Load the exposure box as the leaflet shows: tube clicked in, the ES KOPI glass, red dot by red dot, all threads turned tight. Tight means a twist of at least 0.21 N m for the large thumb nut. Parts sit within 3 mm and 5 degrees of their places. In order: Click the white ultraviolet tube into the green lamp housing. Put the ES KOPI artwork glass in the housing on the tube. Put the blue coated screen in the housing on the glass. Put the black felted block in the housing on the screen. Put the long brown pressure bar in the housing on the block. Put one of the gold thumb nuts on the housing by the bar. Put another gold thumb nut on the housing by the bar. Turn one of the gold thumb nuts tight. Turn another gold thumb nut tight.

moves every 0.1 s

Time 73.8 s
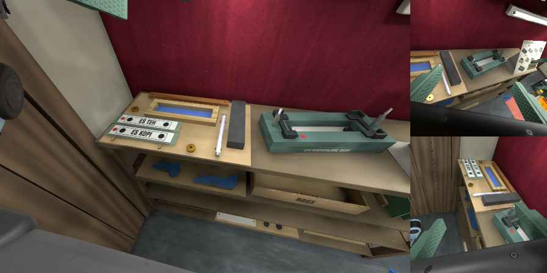C547 R576531281427545551534460585110e636532183 L485505299571543556568479429110e404531308

hold
hold
R497502502499500501500
R493504504498500503500
R489506507496499505500
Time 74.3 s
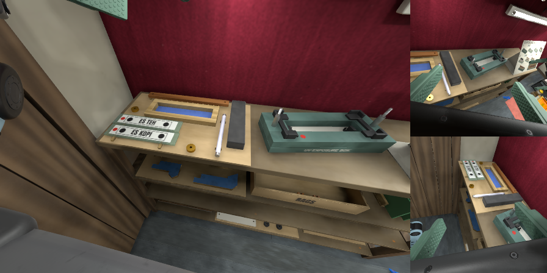C547 R574533282425544550535462586110e637533185 L485505299571543556568479429110e404531308

R483507509494498506500
R477509510493498506500
R471509511493497506500
R464510511491496505500
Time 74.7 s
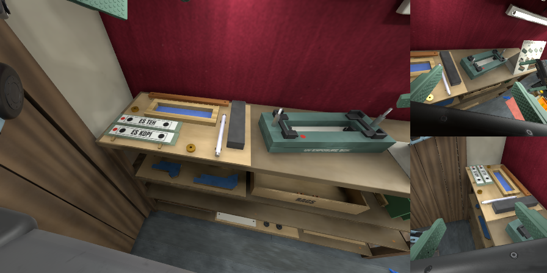C547 R563536287419542542534475591110e639542198 L485505299571543556568479429110e404531308

R459510510490496503500e500513547
R455510509490495502500e498490541
R450509506490495500500e495486545
R448511503490495498500e492491549
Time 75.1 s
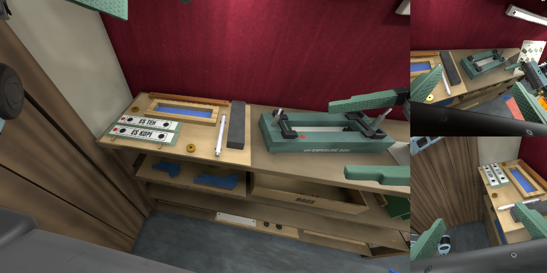C547 R543541290416546529527490596110e638543218 L486505299571543556568479429110e404531309

R454511500492495497500e488493546
R461510497493496496500e488490538
R466509495494497496500e488488532
R473508496496498496500e488488526
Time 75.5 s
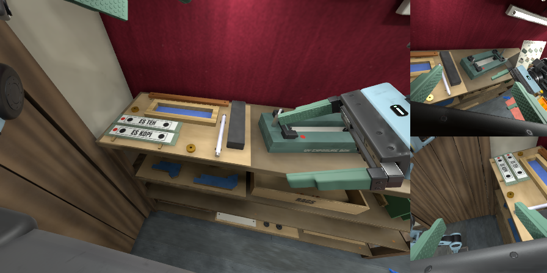C547 R528545289417553520522498597110e633539236 L486505299571543556568479429110e404532308

R481506497497498496500e490491520
R488503497e494493511
R495502498499500499500e498497504
hold
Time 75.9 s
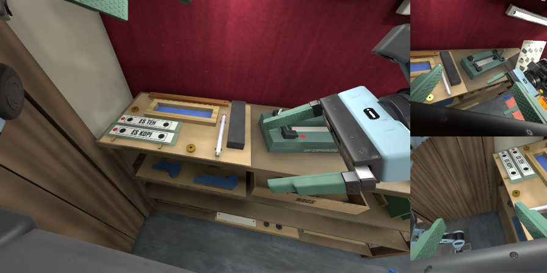C547 R522547288419557517521500598110e631536242 L486505299571543556568479429110e404532308

hold
R501500501500500500460
R507501506500503499460
R515503511500507499460
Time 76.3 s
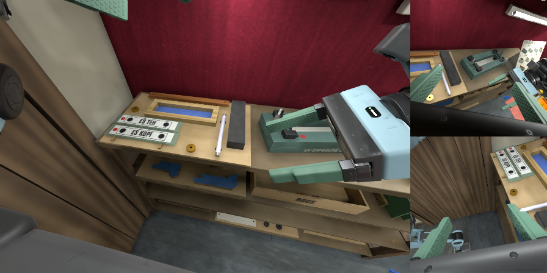C547 R524547290420557519524500597082e631536241 L485505299571543556568479429110e404532308

R524505517500511498460
R532506522500514498460
R538506525499516497461
R542507524498517497500
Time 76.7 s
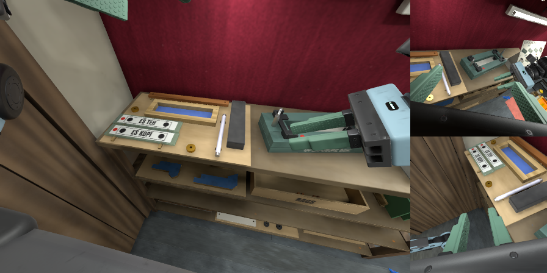C547 R538549299428560535544500590024e634537233 L485505299571543556568479429110e404532308

R544507521499518497500
R544508518499518497500
R537509518498518498500
R526511521498518498500e502497495
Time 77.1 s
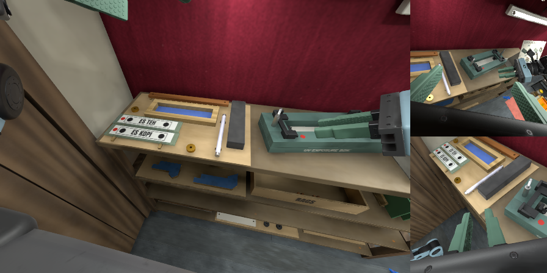C547 R556553308442563551567501575021e637538224 L485505299571543556568479429110e404532309

R512512526499518498500
R500513529499517498500
R490515532499517499500
R483517533499518499500
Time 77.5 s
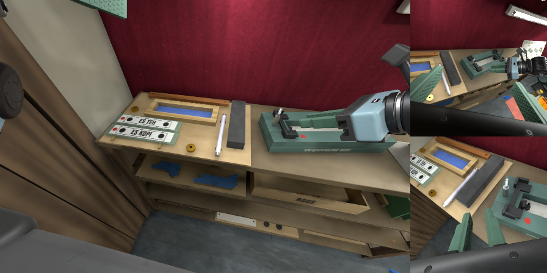C547 R555559321458565563584500555021e635536232 L485504299571543556568479429110e404531308

R478517533499518499500
R474517532500518499500
R470518530500518499500e468500550
R468517529499518499500
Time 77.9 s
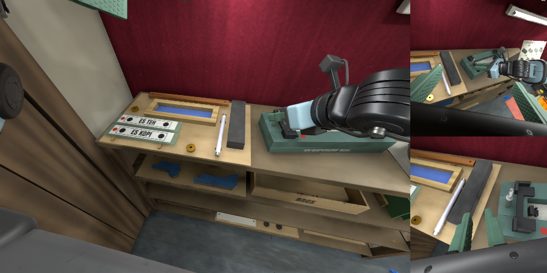C547 R544567335477567571595500530021e624537253 L485505299571543556568479429110e404531308

R465516527499518499500
R463518525499518500500
R462518524499518500500e446505543
R461517522499517499500e443505538
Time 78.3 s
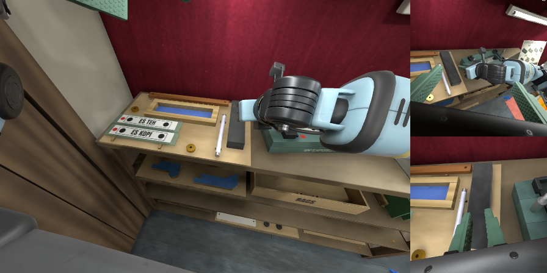C547 R528574346497568573600500504021e604539273 L486505299571543556568479429110e404531308

R461516520499517499500e442505532
R464515518499516500500e444506525
R472512513500512500500e457505516
R481508508500508500500
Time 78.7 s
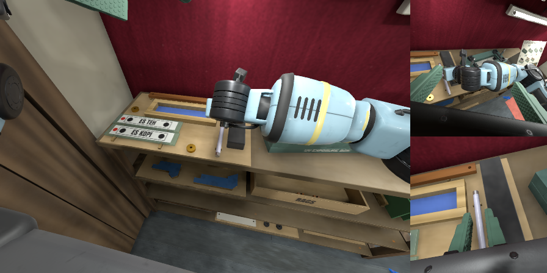C547 R515580353512569571599500483021e581541284 L486505299571543556568479429110e404531308

R490504504
hold
hold
hold
R500508504500500500500
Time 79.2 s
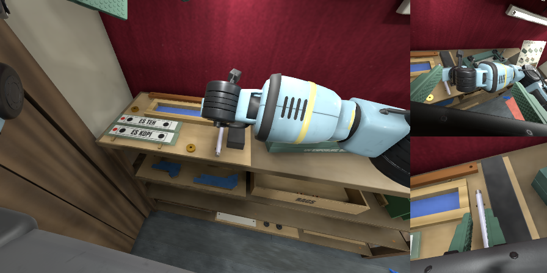C547 R513581354514569571598500481021e577542285 L485505299571543556568479429110e404531308

R501517508
R501525508500501500500
R501528506
R501527502
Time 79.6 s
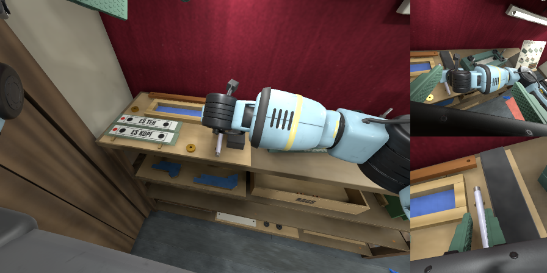C547 R514590357514569571598500480021e575547285 L485505299571543556568479429110e404531308

R500523500
R500518500
R500513500
R500508500
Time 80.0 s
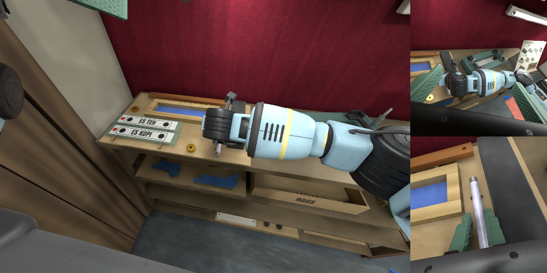C547 R514598357514569571598500480021e575552285 L485505299571543556568479429110e404531308

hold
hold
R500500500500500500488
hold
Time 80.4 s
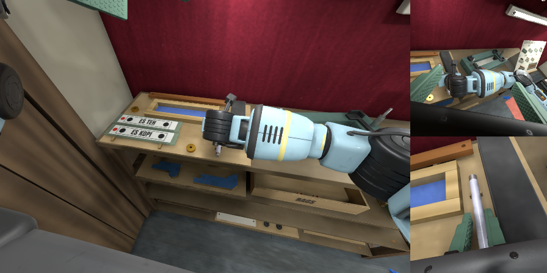C547 R514599357515569571598500480016e575552285 L485505299571543556568479429110e404531308

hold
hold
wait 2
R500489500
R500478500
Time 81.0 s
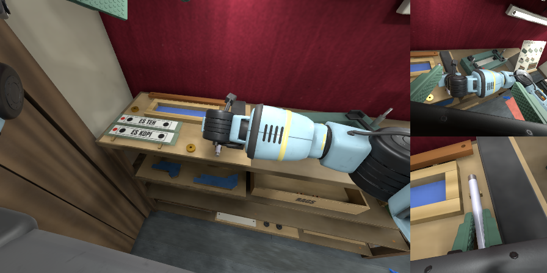C547 R514598357514569571598500480015e575552285 L485505299571543556568479429110e404531308

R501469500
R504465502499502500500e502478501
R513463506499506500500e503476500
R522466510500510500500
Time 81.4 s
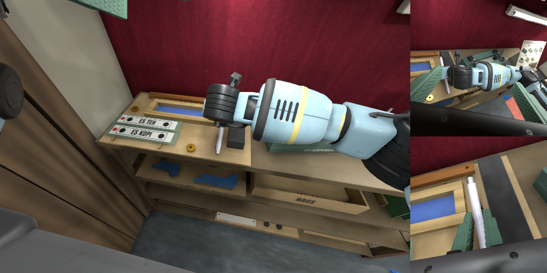C547 R516583358517569570597500476012e576543285 L485504299571543556568479429110e404531308

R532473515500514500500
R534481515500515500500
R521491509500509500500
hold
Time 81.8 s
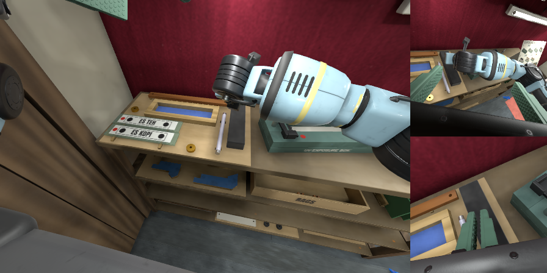C547 R528574363529569566592500460008e577539285 L485505299571543556568479429110e404531308

hold
R494503498499498498514
R487506495498495496500
R479510493497493494500
